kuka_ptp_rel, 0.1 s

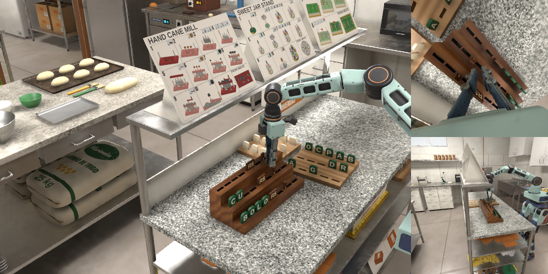R joints 33 64 64 73 -56 76 -30, 637 -7 158, 0 1 -100, -86 51 0, 15. Torso joints 435. Base. Camera -120 1228 1046, 58 -66 -48, -76 -65 -4

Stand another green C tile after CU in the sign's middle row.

PTP_REL {A1 1.85, A2 0.06, A3 -0.43, A4 -0.07, A5 -0.04, A6 -0.30, A7 1.15}
